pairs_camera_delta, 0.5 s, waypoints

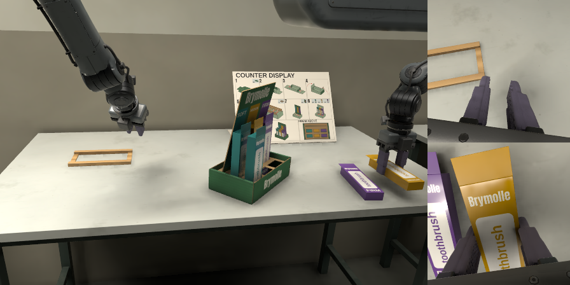R 542 82 1077, -4 94 34, 98 -3 20, 51. L -237 -40 1060, -1 44 90, 97 22 -9, 26. Base. Camera 481, 3 -94 -34

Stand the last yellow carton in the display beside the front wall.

R: position x=-110 y=-72 z=-26 rotation rx=+22.5 ry=-14.3 rz=+16.2 grip=-2 | L: position x=+0 y=+0 z=+0 | base forward=+0 left=+0 turn_left=+0.0
